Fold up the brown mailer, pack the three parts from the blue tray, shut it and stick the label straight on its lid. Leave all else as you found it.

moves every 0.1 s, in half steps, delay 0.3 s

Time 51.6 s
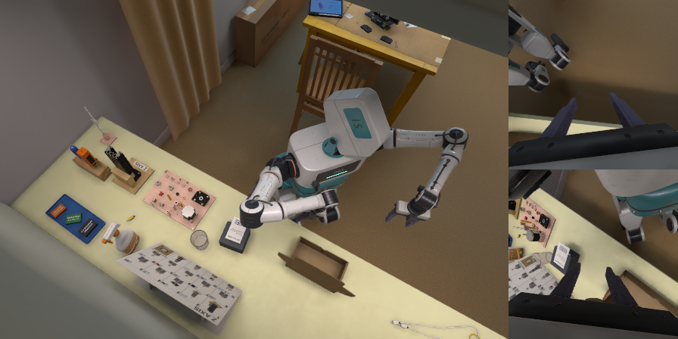C563 R546829358456590502590544494061e501758338 L671843361500600499597500477080e710765420

B478498581
B478499580
B478499578
B479499576
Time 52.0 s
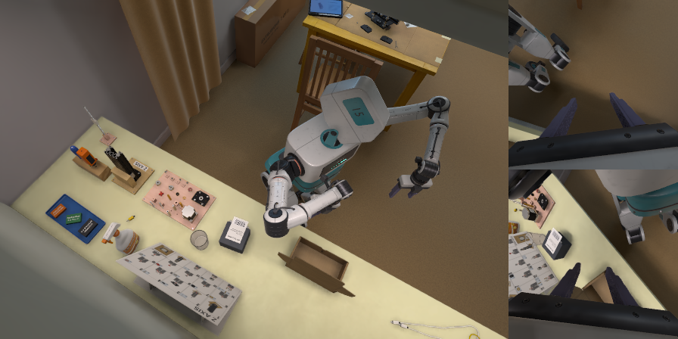C563 R561829360457590491588544517061e522759330 L681843394500600499600500502080e705765461

B480498572
B481498568
B482499564
B484500558
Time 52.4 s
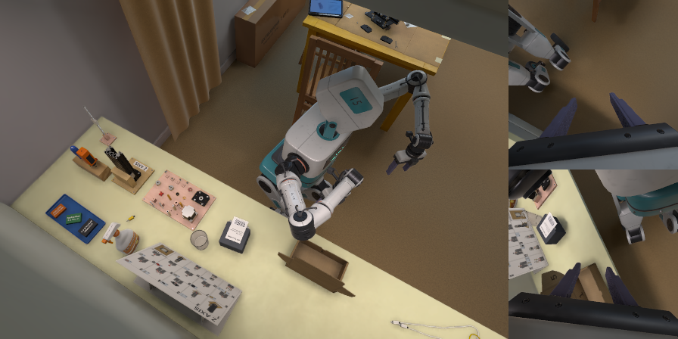C563 R574829366461590481582544537061e545758327 L683843428500600499597500525080e690765499

B486500552
L500500498 B488499546
B489499539
B491500531
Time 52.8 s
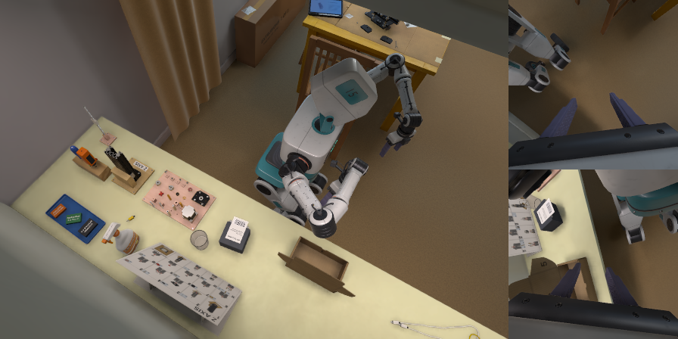C563 R584829373465590473573544552061e563758329 L679843454500600499590500543080e671765526

R498500500 B493500523
B496500516
R498500498500502500500 L500500498 B498500508
B498500502
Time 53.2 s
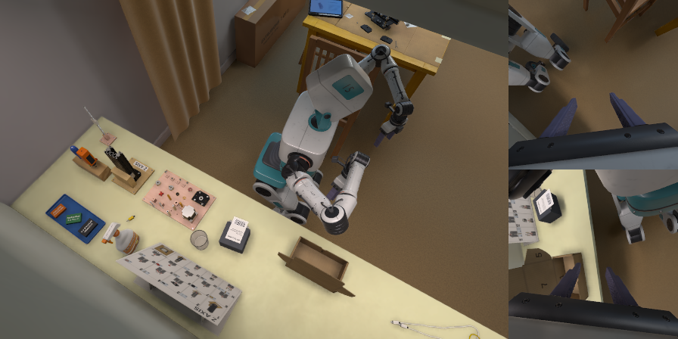C563 R588829378468590470567544560061e573758332 L674842469501600499585500553080e657765541

B493500499
L500500500 B486500498
B478500497
B471500496
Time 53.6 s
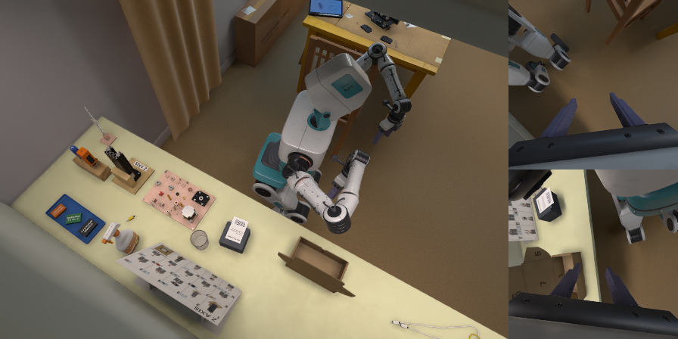C563 R589829379469590469566544561061e576759333 L673843472500600499584500555080e653765544

B464500495
B459500495
B453500494
B448501493
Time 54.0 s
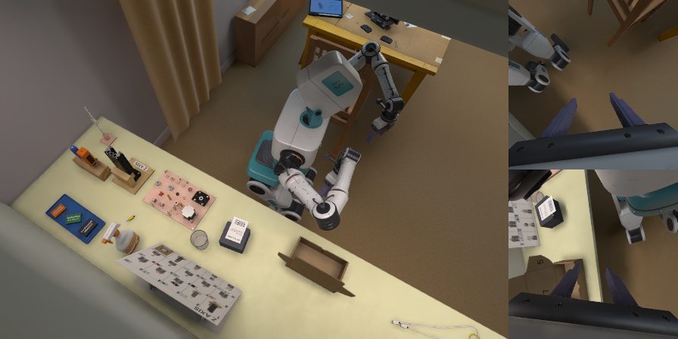C563 R578829382468590470567544560061e566759336 L663843474500600499584500554080e646765546

B443501492
B440500492
B436500491
B433501491
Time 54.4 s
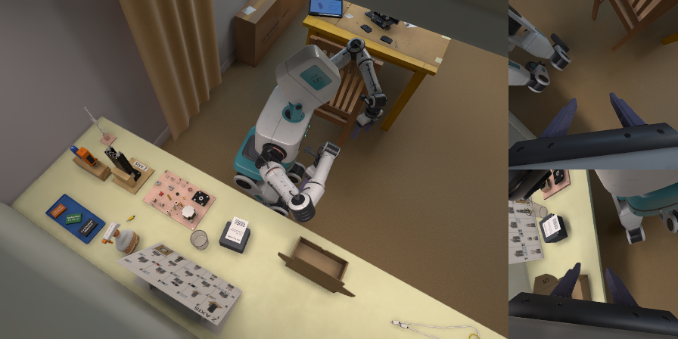C563 R556829390468590470568544559061e545759344 L643843480500600499585500552080e629765553

B431501491
B430501491
B430500490
B430500490
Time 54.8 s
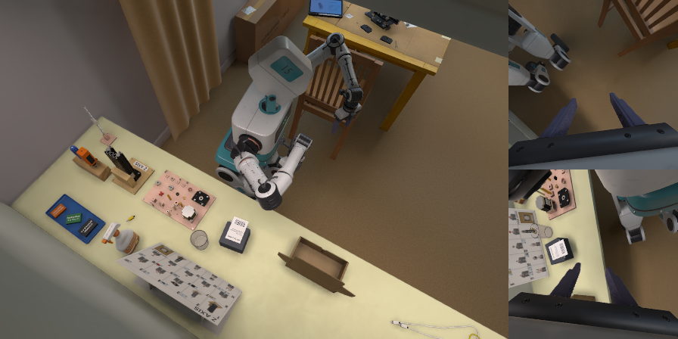C563 R528829401467590471570544557061e516759355 L617843489500600499587500550080e605765561

B430501491
B431501491
L500500500 B434501491
B437500491
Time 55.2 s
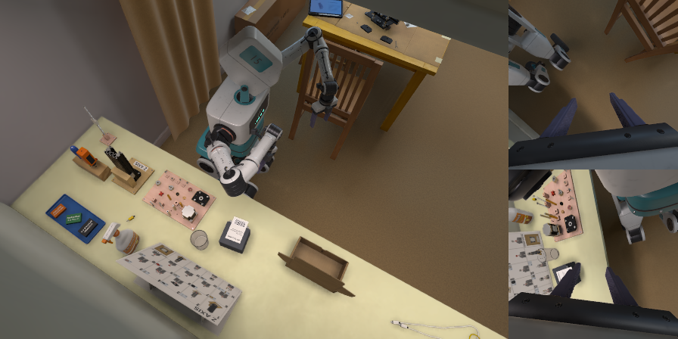C563 R497829414466590472571544555061e484759368 L589843499500600499588500547080e579765572

B441500492
B445500493
B450501493
B455500494
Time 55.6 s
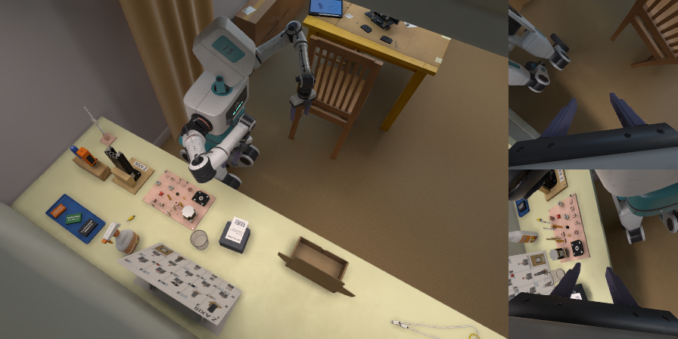C563 R469829427465590473573544553061e454759382 L564843509500600499589500545080e555765583

B461500495
B467500496
B473500496
B480500497
